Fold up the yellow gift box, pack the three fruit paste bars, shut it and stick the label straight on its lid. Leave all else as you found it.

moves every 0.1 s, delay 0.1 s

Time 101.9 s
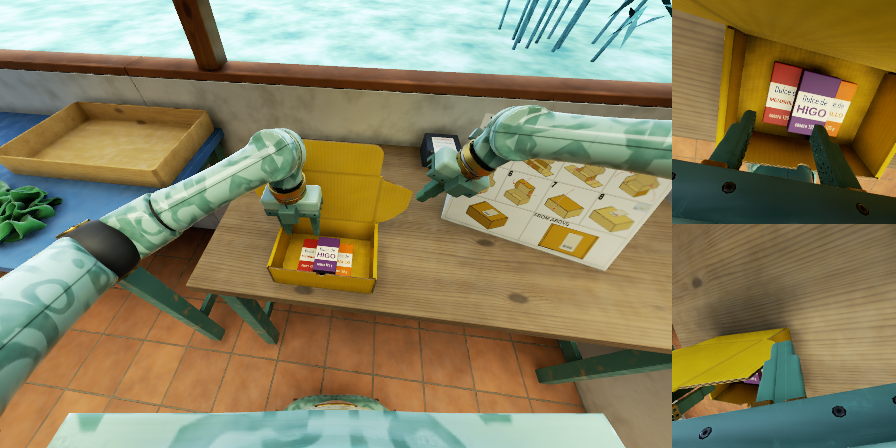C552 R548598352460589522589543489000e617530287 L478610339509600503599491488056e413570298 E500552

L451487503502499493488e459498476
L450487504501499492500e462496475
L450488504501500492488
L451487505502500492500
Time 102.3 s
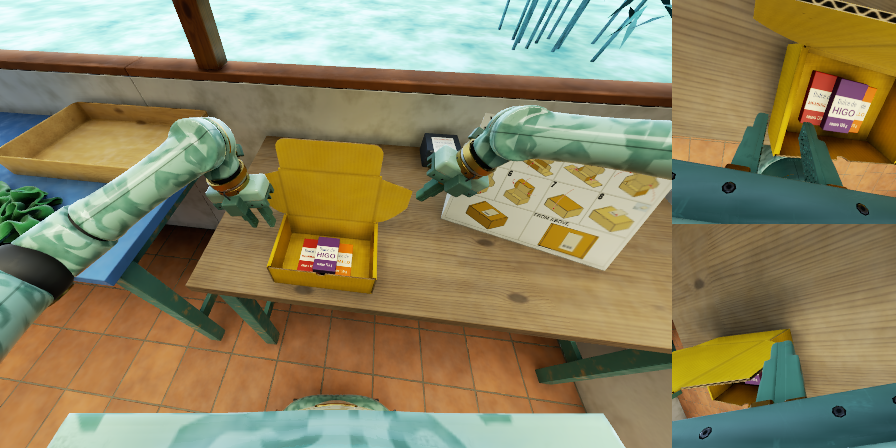C552 R548598352459589523589544489000e617530288 L456604341521598505597480489033e395569288 E500552

L455487509502499492489
L467488522503499490500
L483490535503499489491
L504494542502499491500e523505521
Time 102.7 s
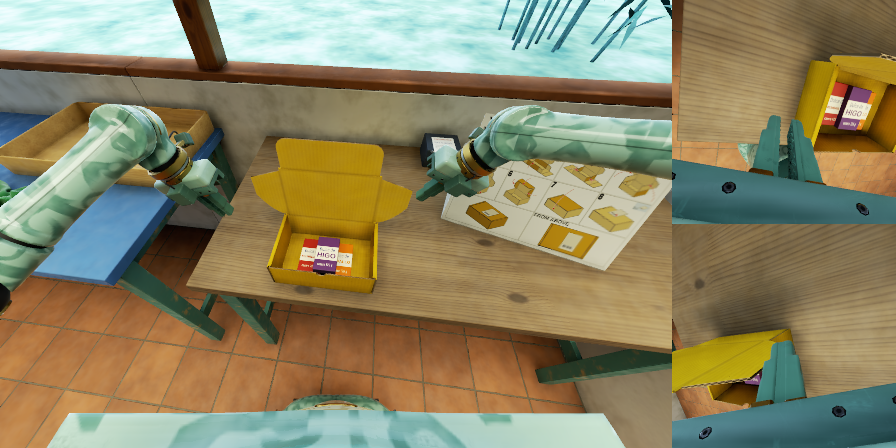C552 R548598352459588523589544489000e617530288 L437599346534593509594467488010e384566280 E500552

L520497543502499493500
L525498536502499496500
L522499528
L513499515
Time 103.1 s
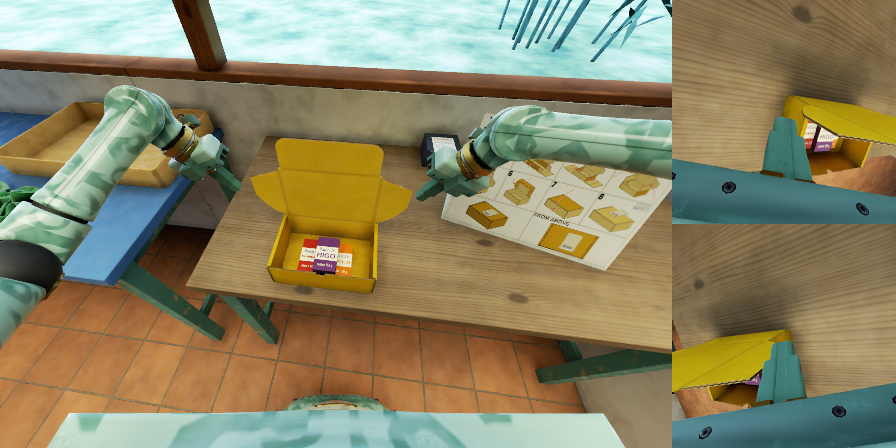C552 R548598352459589523589544489000e617530287 L441597363545589511589456488000e396567290 E500552

hold
hold
hold
R495499499 L506500496
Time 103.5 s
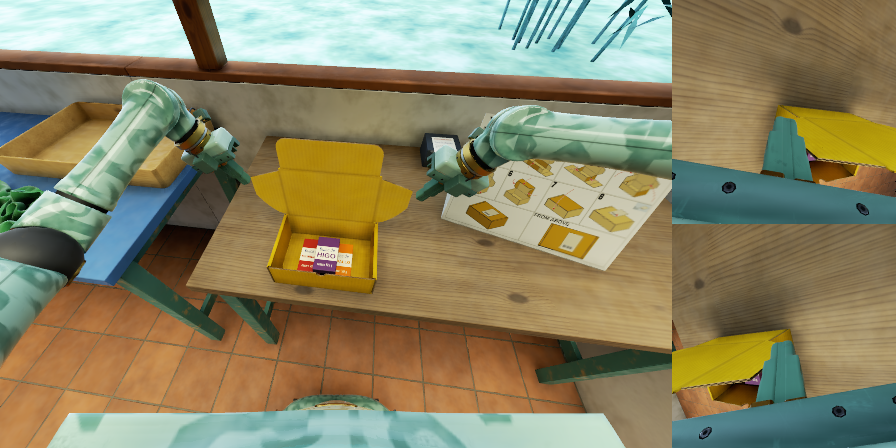C552 R548598352459589523589544489000e617530288 L445597367545589512589456488000e400566293 E500552

R490499497 L510500492
R489499494 L509500489
R492499491 L505499488500500499500
R493499489 L504499487
